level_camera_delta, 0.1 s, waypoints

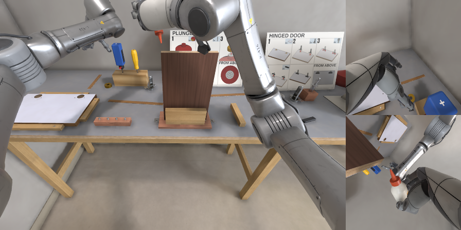R -54 58 535, -11 -10 99, -98 19 -9, 36, tips 14 24 134, 25 77 135, 6 78 135, -11 72 131. L -368 231 759, -1 88 47, 100 2 -1, 74, tips 9 10 133, 16 -112 134, 7 -47 81, -11 -43 72. Base. Camera 453, 0 65 76, 100 0 0

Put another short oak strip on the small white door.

R500502501500500499486t503529492i498482496m500489497r500500500 L501500500500501501493t501493501i500508501m500500500r500500500 B500500500
